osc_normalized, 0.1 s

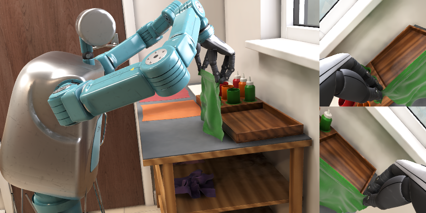R 599 -118 211, -9 -1 -100, 99 8 -9, 0, tips 15 41 125, 22 51 126, 6 51 126. L 583 94 210, -9 0 -100, -99 -8 9, 0, tips 14 -40 126, 22 -50 126, 3 -48 126. Base. Camera 359 -1169 442, 4 96 -28, 99 -7 -9

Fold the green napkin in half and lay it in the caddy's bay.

[0.053, 0.000, -0.052, 0.001, -0.027, -0.002, 1.00, 0.000, 0.000, 0.000, 0.000, 0.000, 0.000, 0.000, 0.000, 0.000, 0.052, 0.001, -0.058, 0.002, -0.028, 0.000, 1.00, 0.000, 0.000, 0.000, 0.000, 0.000, 0.000, 0.000, 0.000, 0.000, 0.000, 0.000, 0.000]
